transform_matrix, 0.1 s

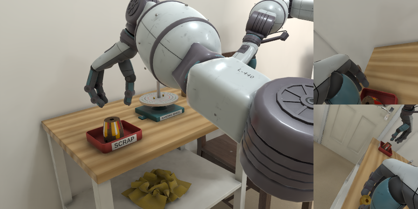R 525 9 64, 1 1 -100, 43 90 1, 19, tips 22 39 153, 30 79 154, 6 78 154. L 791 399 121, 0 -1 -100, -94 -33 0, 51, tips 21 -22 153, 30 -93 155, 5 -94 155. Camera 335 946 347, 47 -81 -34, -87 -49 -5
right matrix: -0.902 0.431 0.008 0.525 0.431 0.902 0.007 0.009 -0.004 0.009 -1.000 0.064; gripper: 0.019; thumb: 0.022 0.039 0.153; index: 0.030 0.079 0.154; middle: 0.006 0.078 0.154
left matrix: 0.331 -0.944 -0.002 0.791 -0.944 -0.331 -0.005 0.399 0.004 0.004 -1.000 0.121; gripper: 0.051; thumb: 0.021 -0.022 0.153; index: 0.030 -0.093 0.155; middle: 0.005 -0.094 0.155

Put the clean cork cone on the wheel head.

right matrix: -0.902 0.431 0.007 0.525 0.432 0.902 0.007 0.009 -0.003 0.010 -1.000 0.063; gripper: 0.004; thumb: 0.024 0.052 0.149; index: 0.029 0.069 0.151; middle: 0.006 0.075 0.153
left matrix: 0.196 -0.981 -0.003 0.787 -0.981 -0.196 -0.005 0.349 0.004 0.004 -1.000 0.146; gripper: 0.066; thumb: 0.022 -0.015 0.153; index: 0.030 -0.100 0.155; middle: 0.005 -0.102 0.155
